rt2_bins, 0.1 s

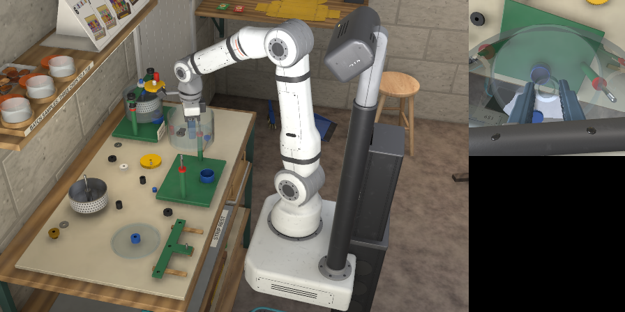R 431 -148 218, 1 -1 -100, 42 -91 1, 29. Base. Camera -58 1166 1166, 20 -77 -60, -96 -26 1

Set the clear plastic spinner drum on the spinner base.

0 128 128 118 128 128 128 210 128 128 128
